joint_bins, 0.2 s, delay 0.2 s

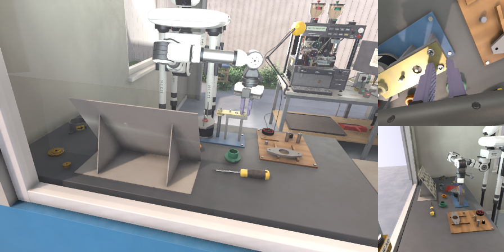R joints 4 109 -88 102 -71 88 113, 568 371 152, 0 0 -100, 27 96 0, 17. Torso joints 625. Base. Camera 1536 324 517, -89 -18 -43, -22 97 4

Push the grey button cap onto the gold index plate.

113 125 124 114 125 129 116 40 128 128 128 128
